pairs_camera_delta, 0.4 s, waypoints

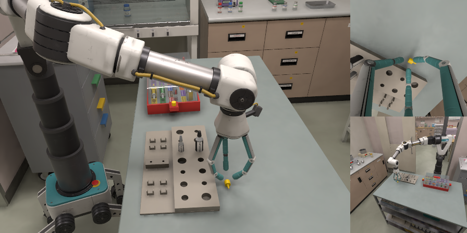R 141 152 808, 4 83 56, 4 56 -83, 28, tips 0 -21 200, 18 10 200, -18 10 200. Base. Camera 629, -4 -82 -57

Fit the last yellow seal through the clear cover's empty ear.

position x=+2 y=+22 z=+15 rotation rx=+0.4 ry=-0.1 rz=-0.4 thumb thumb_x=+0 thumb_y=+0 thumb_z=+0 index index_x=+0 index_y=+0 index_z=+0 middle middle_x=+0 middle_y=+0 middle_z=+0 | base forward=+0 left=+0 turn_left=+0.0
